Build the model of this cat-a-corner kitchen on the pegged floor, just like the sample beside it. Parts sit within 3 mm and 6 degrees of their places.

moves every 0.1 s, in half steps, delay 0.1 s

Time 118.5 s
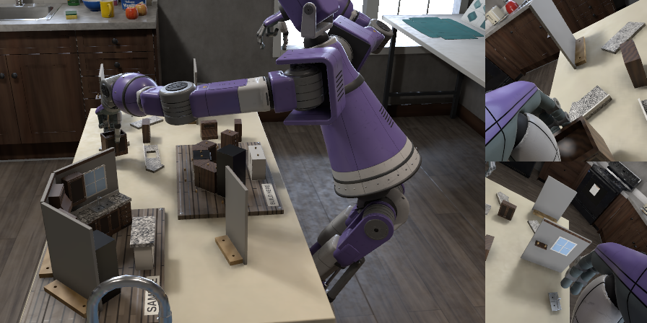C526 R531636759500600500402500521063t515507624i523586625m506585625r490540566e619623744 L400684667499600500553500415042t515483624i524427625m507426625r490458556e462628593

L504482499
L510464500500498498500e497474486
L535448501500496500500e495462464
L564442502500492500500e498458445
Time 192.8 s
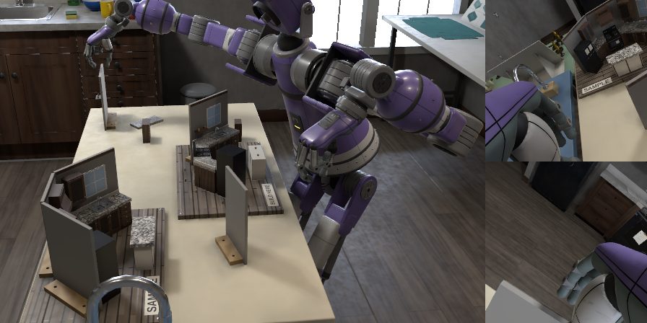C526 R375650750500600500401500484031t515524624i524569625m507569625r490540566e470618744 L539636510500600500591500541021t515471624i524435625m506436625r490460566e620626542

hold
R500510500t500505500i500496500m500495500
R500522502
R500534502500500498500
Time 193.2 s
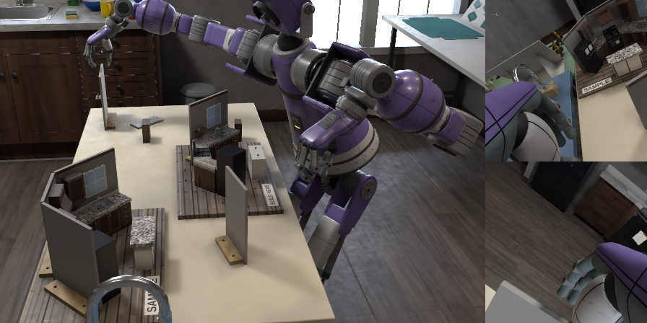C526 R375651750500600500401500484029t515525624i524569625m507569625r490540566e470619744 L539636510500600500591500541021t515471624i524435625m506436625r490460566e620626542

R500540500t500504500i500496500m500495500e502510500
R500534500m500495500e504514499
R500524500t500503500i500496500m500495500
R500512500t500504500i500496500m500495500
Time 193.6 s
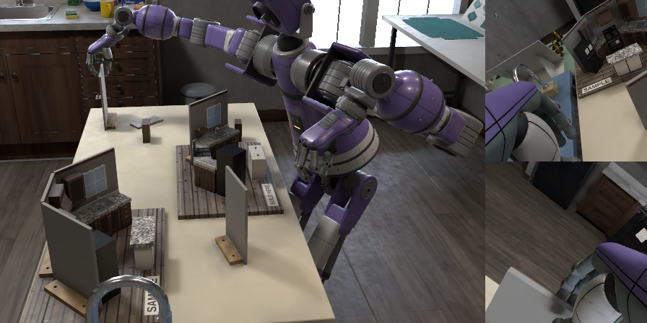C526 R375659750501600500401500484018t515530624i524564625m507562625r490540566e471621744 L539636510500600500591500541021t515471624i524435625m506436625r490460566e620626542

R500506500t500504500i500496500m500495500
Rt500504500i500496500m500495500
Rt500504500i500496500m500495500
Rt500504500i500496500m500495500
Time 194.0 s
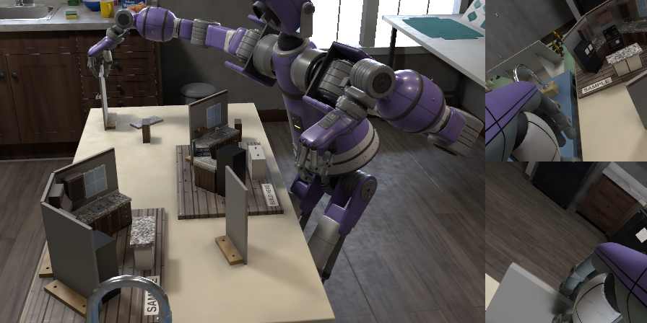C526 R375660750500600500401500484008t515534624i524559625m507556625r490540566e471621744 L539636510500600500591500541021t515471624i524435625m506436625r490460566e620626542

Rt500499500i500496500m499500500
Ri500496500
Ri500495500
Rt500506499i500499500m500496499
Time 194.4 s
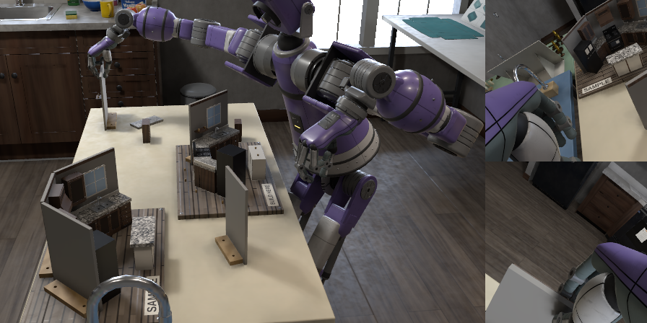C526 R375660750500600500401500484006t515534625i524555625m506555626r490540566e471621744 L539636510500600500591500541021t515471624i524435625m506436625r490460566e620626542

Rt501516496i499496498m500492497r500500498
Rt502524491i498492495m500489494r500500497
Rt503524490i497489495m499488494
R500498500t503524490i497488495m498487493r500500497
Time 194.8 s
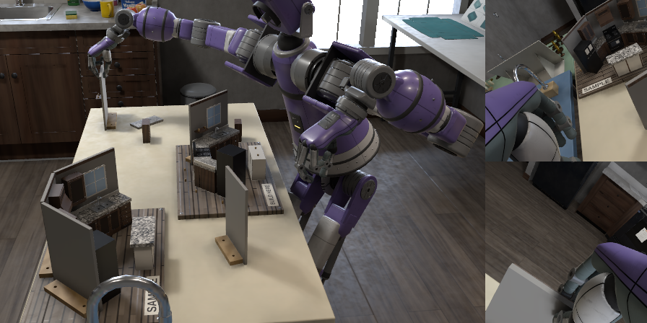C526 R375660750500600500401500484002t515537624i524554625m507554626r490540564e471621744 L539636510500600500591500541021t515471624i524435625m506436625r490460566e620626542

R500492500r500500497
R500486500
R500478500m502488494r500500497
R500472500
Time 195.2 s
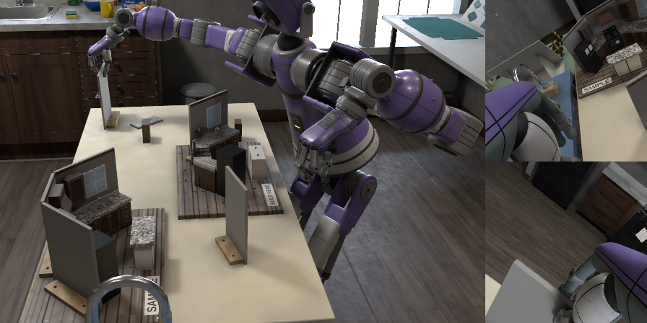C526 R375659750500600500401500484001t515537624i524554625m502552625r490540561e471621744 L539636510500600500591500541021t515471624i524435625m506436625r490460566e620626542

R500476498t502524490r500501497
R500484500
R500492500
R500496500t501524490r500501499
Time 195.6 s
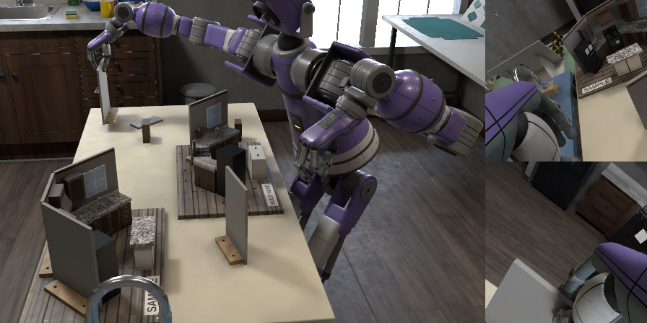C526 R375654750500600500401500484001t516537624i524554625m505553625r490541558e470620744 L539636510500600500591500541021t515471624i524435625m506436625r490460566e620626542

hold
hold
Rr500497501
hold
